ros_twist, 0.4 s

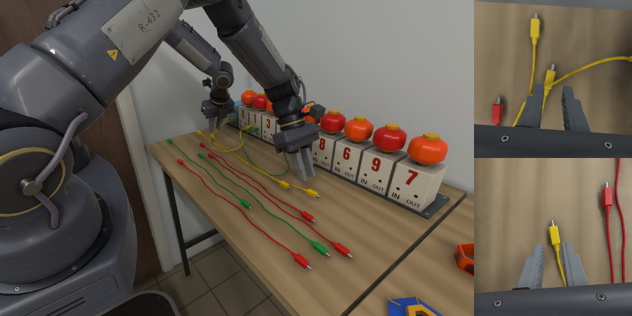R 575 -169 51, 2 -42 -91, -100 -6 0, 21. L 573 286 51, 2 42 -91, 100 -4 0, 21. Base. Camera 143 -515 379, 49 74 -46, 82 -57 -5

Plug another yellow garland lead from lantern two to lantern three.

right_twist: {linear: {x: -0.001, y: -0.004, z: -0.005}, angular: {x: 0.00, y: 0.00, z: -0.07}}
right_gripper: {position: 0.021}
left_twist: {linear: {x: 0.002, y: 0.003, z: -0.005}, angular: {x: -0.01, y: 0.00, z: 0.07}}
left_gripper: {position: 0.021}
cmd_vel: {linear: {x: 0.000, y: 0.000}, angular: {z: 0.000}}
